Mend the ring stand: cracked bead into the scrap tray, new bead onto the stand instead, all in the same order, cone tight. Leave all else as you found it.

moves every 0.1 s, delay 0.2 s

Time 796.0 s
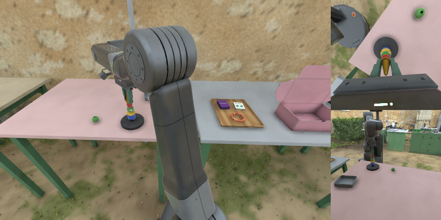C537 R455589395500600499418500557025e496514313

R500497499500448500500
R500497499500452500500
R500497499501470500500
R500497498501489500500
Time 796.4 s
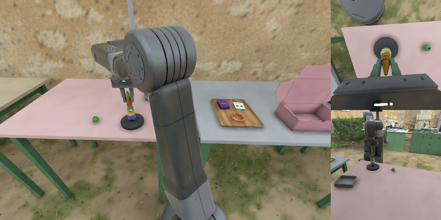C537 R455589395500600499401500484025e496514313

hold
R500497499500500500500
hold
hold
R501499499
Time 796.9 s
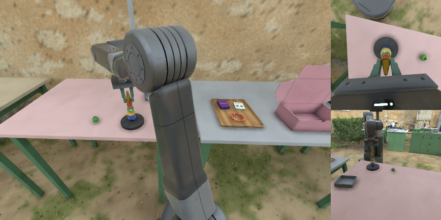C537 R455589395500600500403500475025e496514313

hold
hold
hold
R500499499500500500510
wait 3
R501499499500501500500
R501499499500517500500
